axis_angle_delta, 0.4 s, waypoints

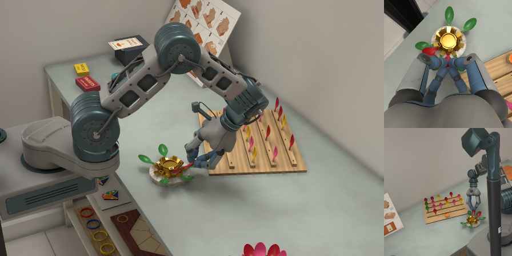R 437 -114 82, -37 41 -83, 92 1 -40, 10, tips 0 -15 155, 14 0 155, 0 14 155, -15 0 154. Base. Camera -285 -1374 1085, 42 74 -53, 88 -48 1

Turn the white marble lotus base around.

position: 0.6 -0.7 3.3; rotation: -0.79 -0.54 -0.28 1.4; gripper: 1.8; thumb: 0.0 -0.4 0.2; index: 0.4 0.0 0.2; middle: 0.0 0.4 0.2; ring: -0.3 0.0 0.2
base: 0.0 0.0 0.0
